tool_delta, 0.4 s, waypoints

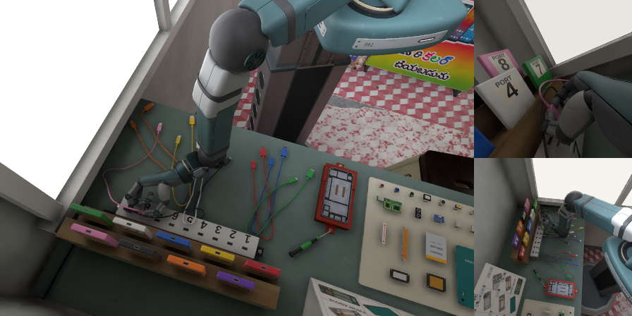R -185 742 204, -31 30 -90, -95 -12 29, 4, tips 17 33 107, 18 58 109, 6 45 63. Base. Camera 1599, 7 89 45, 100 -7 0

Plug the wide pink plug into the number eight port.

R495499501500500500496t502516491i504484489m500500500 B500500500
